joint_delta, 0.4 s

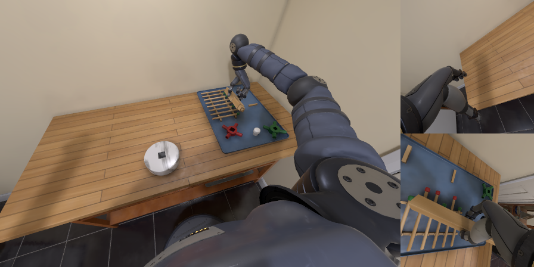R joints 80 49 -70 62 -105 116 -50, 570 -426 131, 5 44 -90, -55 -74 -39, 26, tips 14 26 125, 21 67 126, 4 67 126, -10 40 66, -21 39 60. L joints 74 106 -50 127 93 -73 26, 380 419 274, 0 0 -100, -100 0 0, 96, tips 15 12 123, 21 -106 124, 4 -106 125, -13 -107 122, -28 -104 102. Torso joints 642. Base. Camera 119 -32 547, 56 -26 -78, -42 -91 0

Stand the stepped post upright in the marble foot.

R575482374528786498696485t500508498i500496499m500495498r500500500l500500500 L497501503500501500500500 B500500500
